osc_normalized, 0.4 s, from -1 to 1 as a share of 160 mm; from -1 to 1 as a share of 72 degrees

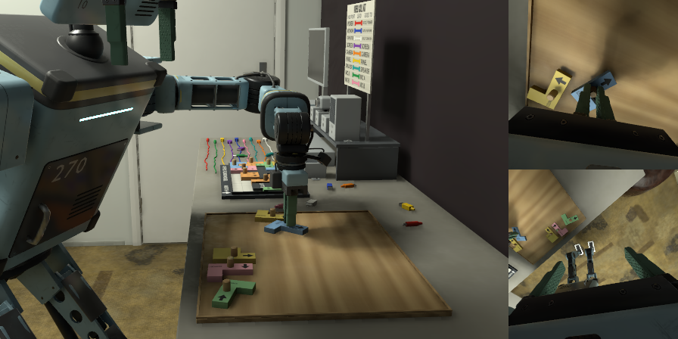R 411 -233 414, 0 0 -100, 0 -100 0, 110. L 478 229 34, -1 0 -100, 54 -84 0, 12. Base. Camera 831 -895 444, -35 90 -24, 93 36 0

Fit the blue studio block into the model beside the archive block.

[0.000, 0.000, 0.000, 0.000, 0.000, 0.000, -1.00, -0.058, 0.114, 0.284, 0.000, -0.001, 0.010, 1.00, 0.000, 0.000, 0.000]
